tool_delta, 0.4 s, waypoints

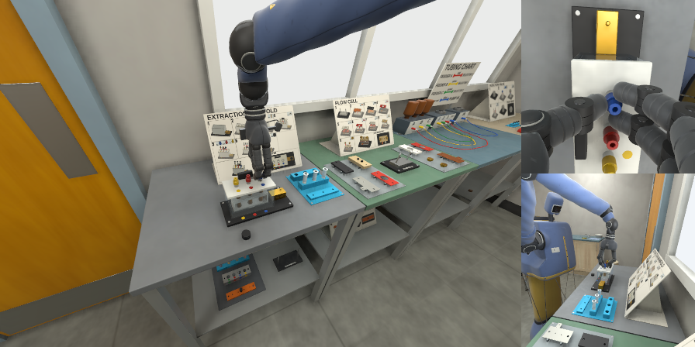R -7 331 490, 5 100 -8, 35 -9 -93, 2, tips 0 -12 176, 15 14 178, -15 11 177. Base. Head -1 34. Camera 1376, 0 57 82, 100 0 0

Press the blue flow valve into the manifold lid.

R500500513500500500498t500514493i500486494m500491496 B500500500 E500500
